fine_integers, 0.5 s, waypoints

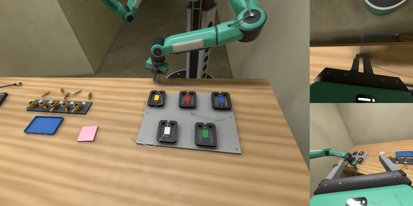R 575 -233 405, 40 90 -15, 90 -42 -15, 110. L 563 179 19, 8 -18 -98, -35 92 -20, 13. Camera 1005 723 586, -40 -55 -74, -71 70 -13
57503,-23252,40458,-16874,-9298,-13084,11000,56273,17898,1866,-5563,30346,-2994,1302

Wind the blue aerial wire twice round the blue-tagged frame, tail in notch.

57510,-23236,40455,-16867,-9307,-13076,11000,58247,14921,1804,-5880,30245,-2952,1300
